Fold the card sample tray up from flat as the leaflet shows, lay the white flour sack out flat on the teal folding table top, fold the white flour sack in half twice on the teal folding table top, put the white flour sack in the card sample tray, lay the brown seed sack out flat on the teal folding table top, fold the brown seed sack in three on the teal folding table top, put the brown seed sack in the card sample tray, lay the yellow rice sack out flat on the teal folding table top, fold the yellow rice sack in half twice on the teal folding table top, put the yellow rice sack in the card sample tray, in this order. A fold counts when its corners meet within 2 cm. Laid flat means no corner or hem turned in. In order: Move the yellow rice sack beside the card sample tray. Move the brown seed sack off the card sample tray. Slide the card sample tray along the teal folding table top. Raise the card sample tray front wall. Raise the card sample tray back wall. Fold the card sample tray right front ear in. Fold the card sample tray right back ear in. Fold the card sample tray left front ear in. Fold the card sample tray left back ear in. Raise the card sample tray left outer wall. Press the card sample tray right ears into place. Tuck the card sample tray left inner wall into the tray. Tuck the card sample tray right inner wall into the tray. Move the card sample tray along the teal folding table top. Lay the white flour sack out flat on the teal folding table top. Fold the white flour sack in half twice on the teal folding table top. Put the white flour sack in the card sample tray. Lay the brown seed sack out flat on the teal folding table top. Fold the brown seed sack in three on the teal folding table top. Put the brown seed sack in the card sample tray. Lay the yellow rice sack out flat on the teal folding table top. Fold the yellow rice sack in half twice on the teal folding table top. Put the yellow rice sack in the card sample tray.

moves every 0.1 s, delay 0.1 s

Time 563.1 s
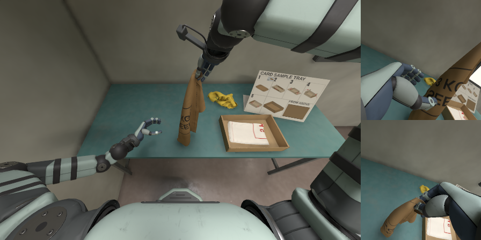C555 R512563343463593502541514590000t513541602i519543606m503540606r489538602e569511275 L471625326598509519519500402050t512492605i518429605m503429605r490429602e379591261 E500555

hold
hold
hold
hold
hold
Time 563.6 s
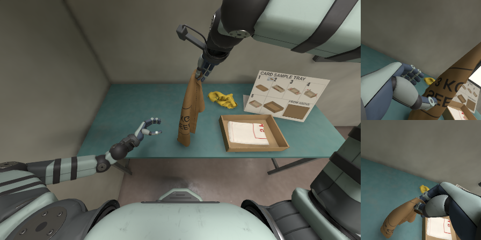C555 R512563343463593502541514590000t513541602i519543606m503540606r489538602e569511275 L471625326598509519519500402050t512492605i518429605m503429605r490429602e379591261 E500555

hold
hold
hold
hold
hold
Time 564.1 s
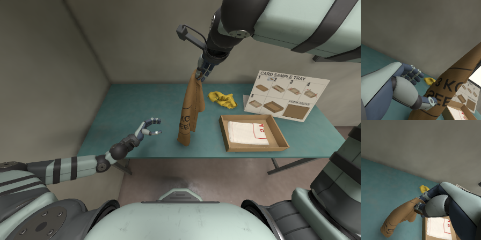C555 R512563343463593502541514590000t513541602i519543606m503540606r489538602e569511275 L471625326598509519519500402050t512492605i518429605m503429605r490429602e379591261 E500555

hold
hold
hold
hold
hold
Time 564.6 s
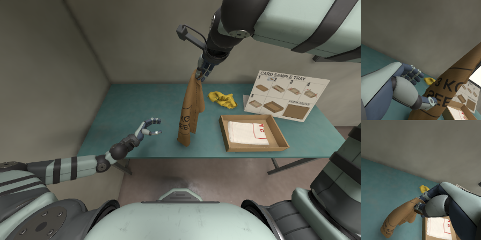C555 R512563343463593502541514590000t513541602i519543606m503540606r489538602e569511275 L471625326598509519519500402050t512492605i518429605m503429605r490429602e379591261 E500555

hold
hold
hold
hold
hold
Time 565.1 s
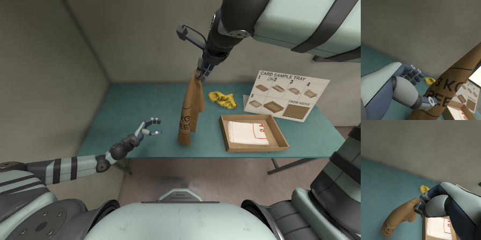C555 R512563343463593502541514590000t513541602i519543606m503540606r489538602e569511275 L471625326598509519519500402050t512492605i518429605m503429605r490429602e379591261 E500555

hold
R500486498500491495500 Li500501500m500501500r500501500
R500472498500482489500 Lt500496500i500505500m500504500r500504500
R499467497500478487500 Lt500495500i500506500m500505500r500505500
R499469497500478487500 Li500505500m500505500r500505500
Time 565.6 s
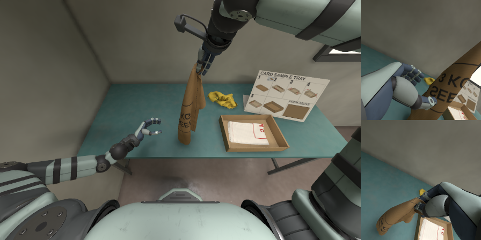C555 R512556342474596496525511596000t513542602i519543606m503540606r489538602e566509272 L471625326598509519519500402046t512490605i518432605m503431605r490431602e379591261 E500555

R499472498500478488500 L500498499t500496500i500503500m500504500r500504500
R500477498501478488500 L500496499t501490499i500505500m500503499
R501485497505479490500 L499495498t500499500i500501500m500501500
R500493496507479492500 L499494498500500499500t500498500i500502500m500501500
R501497496508479493500 L499492497t500503500i500499500
